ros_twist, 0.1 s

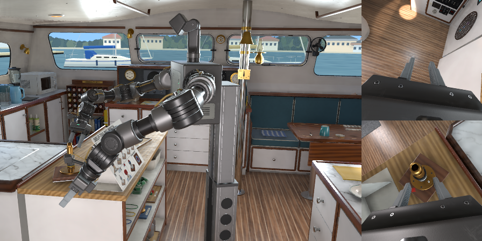R 655 -221 165, 31 43 -85, 81 -59 0, 57. L 592 499 191, 63 -11 -77, -17 -99 0, 37. Camera 404 1560 707, -18 -96 -23, -98 18 1

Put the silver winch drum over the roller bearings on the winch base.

right_twist: {linear: {x: -0.080, y: -0.209, z: 0.015}, angular: {x: -0.03, y: 0.02, z: -0.61}}
right_gripper: {position: 0.057}
left_twist: {linear: {x: 0.000, y: 0.000, z: 0.000}, angular: {x: 0.00, y: 0.00, z: 0.00}}
left_gripper: {position: 0.037}
